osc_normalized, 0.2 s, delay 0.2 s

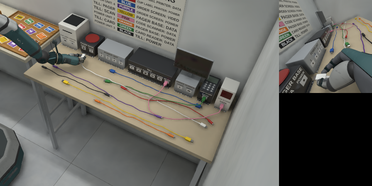R 558 577 901, 5 92 -40, 99 -9 -8, 4, tips 14 34 125, 16 61 126, 7 44 67. Base. Camera 1380 -473 2039, -26 62 -74, 89 44 6

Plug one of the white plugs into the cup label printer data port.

[-0.187, -0.109, 0.026, -0.111, 0.159, -0.011, 1.00, -0.002, 0.014, -0.007, 0.000, -0.019, -0.006, 0.000, 0.003, -0.006, 0.000, 0.000, 0.000]
